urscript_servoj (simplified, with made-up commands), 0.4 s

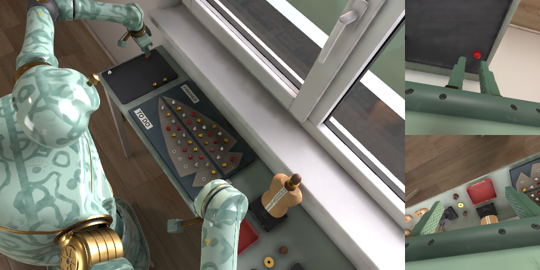R joints 147 71 -103 130 -106 130 -166, 342 -297 1094, 0 0 -100, 0 100 0, 110. L joints 102 82 -108 93 104 -73 44, 477 531 838, 20 4 -98, -18 98 1, 25. Torso joints 257. Base. Camera 202 -416 1847, 27 42 -87, 90 -44 7
right: servoj([2.5592, 1.2375, -1.8052, 2.2663, -1.8539, 2.2630, -2.8972])
right: rq_move(0)
left: servoj([1.7768, 1.4324, -1.8784, 1.6267, 1.8198, -1.2815, 0.7661])
left: rq_move(198)
set_torso([0.257])
set_base([0.000, 0.000, 0.0000])

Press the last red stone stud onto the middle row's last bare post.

right: servoj([2.5590, 1.2366, -1.8055, 2.2661, -1.8541, 2.2632, -2.8970])
left: servoj([1.7673, 1.4336, -1.8748, 1.5983, 1.8176, -1.2656, 0.7320])
set_base([0.000, 0.000, 0.0003])
